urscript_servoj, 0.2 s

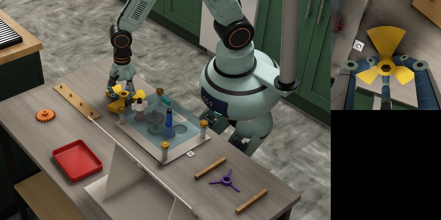R joints 24 18 122 9 31 58, 340 -163 24, -1 1 -100, 1 -100 -1, 34, tips 0 -25 146, 22 13 146, -22 12 146. Torso joints 165. Base. Camera 1171 1030 1115, -51 -59 -63, -77 64 2
servoj([0.4220, 0.3106, 2.1302, 0.1563, 0.5408, 1.0148])
rq_move(193)
set_thumb([0.000, -0.025, 0.146])
set_index([0.022, 0.013, 0.146])
set_middle([-0.022, 0.012, 0.146])
set_torso([0.165])
set_base([0.000, 0.000, 0.0000])

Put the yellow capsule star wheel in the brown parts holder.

servoj([0.4205, 0.3235, 2.1340, 0.1602, 0.5207, 1.0115])
rq_move(220)
set_thumb([0.000, -0.015, 0.142])
set_index([0.009, 0.006, 0.140])
set_middle([-0.009, 0.004, 0.141])
